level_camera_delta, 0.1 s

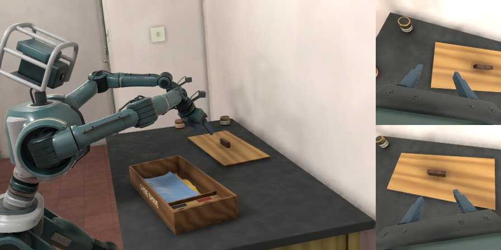R 27 494 1738, 45 80 40, 66 0 -75, 72. L -6 480 1988, 58 80 13, 22 0 -98, 75. Base. Camera 605, -2 26 97, 100 8 0

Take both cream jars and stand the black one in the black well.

R500500500500500500500 L500500500 B500502500
